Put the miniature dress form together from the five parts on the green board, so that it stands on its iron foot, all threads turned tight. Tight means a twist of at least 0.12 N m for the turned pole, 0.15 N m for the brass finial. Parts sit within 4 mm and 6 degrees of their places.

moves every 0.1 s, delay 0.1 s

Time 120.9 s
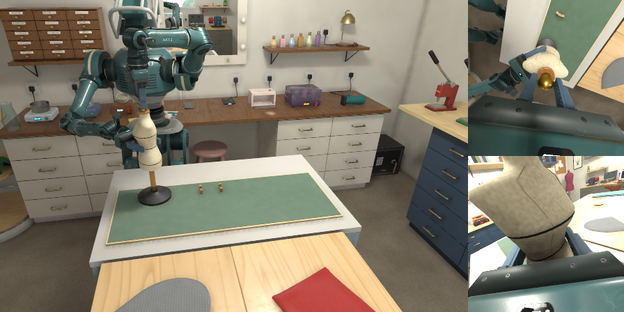C527 R426624512585505448448500415072e321631586 L423588515500600500535500406035e466542575

L500500500500500500465
hold
hold
hold
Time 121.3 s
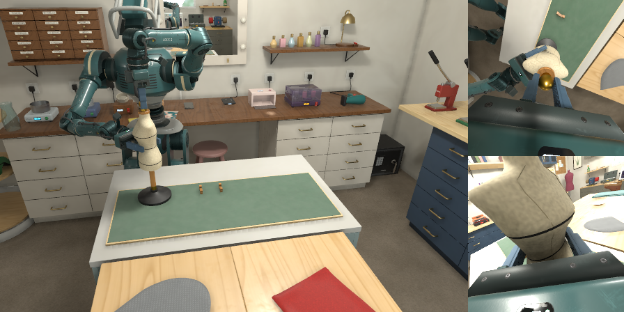C527 R427624512585505448448500415072e321631586 L423588515500600500536500407027e466542575

L500500500500513500500
L500500500500535500500e502503499
L500500500499550500500
L500500500499555500500
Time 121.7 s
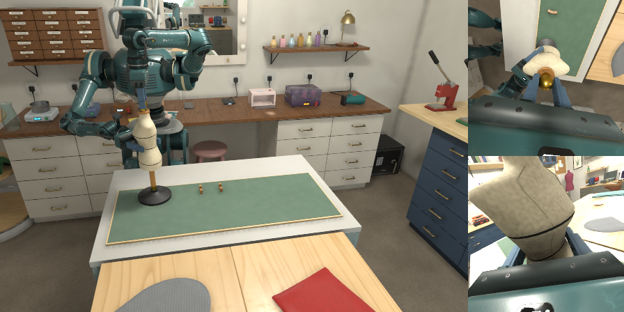C527 R426624512585505448448500415072e321631586 L423588515500600500503500400027e467543575

L500500500499557500500e503507497
L500500500500557501500
L500500500500557501500e503506498
L500500500499556500500
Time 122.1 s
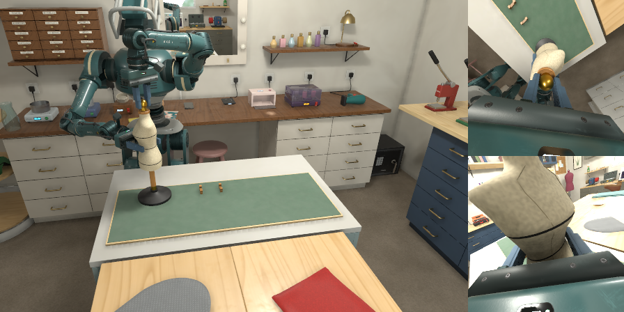C527 R427624512585505448448500415072e321631586 L423588515500600501428501431027e468546573

L499500500499556500500
L500500500499556501500e503505498
L500500499499556501500
L500500500499557501500
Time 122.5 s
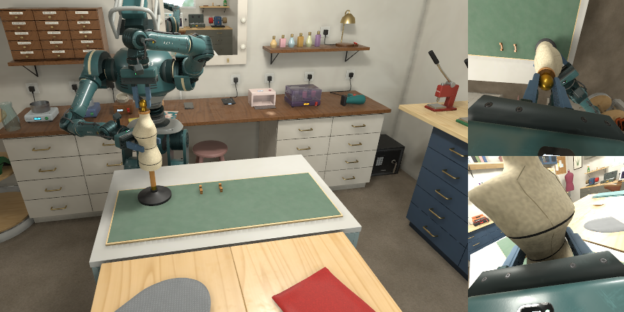C527 R427624512585505448448500415072e321631586 L423588515501600500400501506027e469548572

L499500500500557500500e501506497
L500500500500556500500
L499500500500557500500e500505498
L500500500500557501500
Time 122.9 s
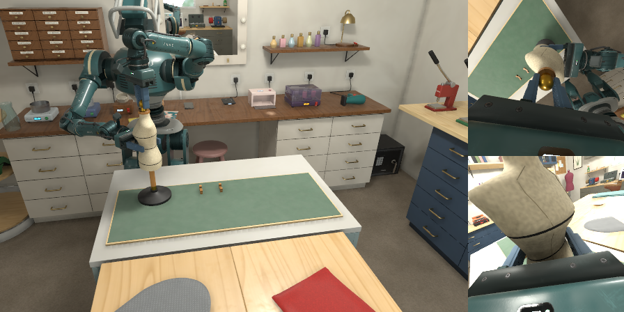C527 R427624512585505448448500415072e321631586 L423588515501600500438500578027e469551571

L500500500500557501500e501504499
L500500500500557500500
L500500501499556500500
L500500500499557500500e501504498
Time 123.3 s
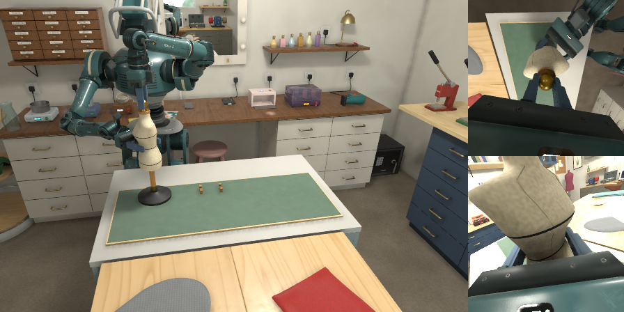C527 R427624512585505448448500415072e321631586 L423588515500600500516500599027e470553570

L500500500500557500500
L500500500500556500500
L500500500499556500500e501503499
L500500500499556500500
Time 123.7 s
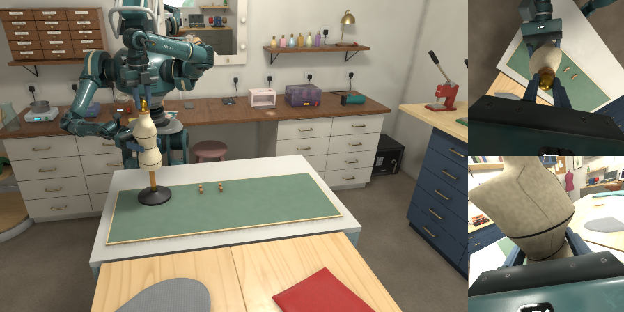C527 R427624512585505448448500415072e321631586 L423588515500600500578499562027e470556569

L500500500499556500500
L500500500500556500500e500503499
L500500500500544501500
L500500500500522501500
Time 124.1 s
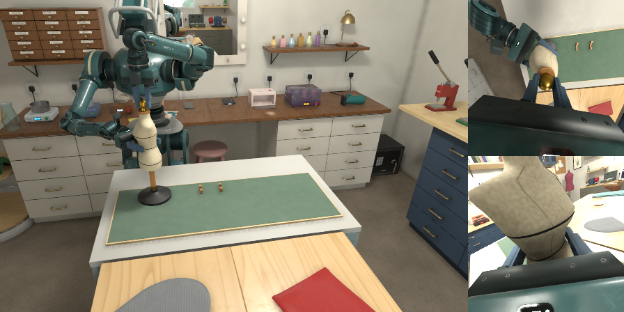C527 R427624512585505448448500415072e321631586 L423588515501600500597499476027e470557569

hold
hold
L499500500500500500510
L499500500500500500508
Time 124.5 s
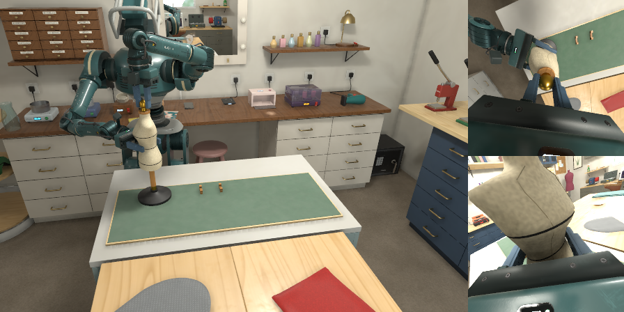C527 R427624512585506448448500415072e321631586 L423588515501600500594500465027e470557568

hold
hold
L500500500500496501500
L500501500500477501500
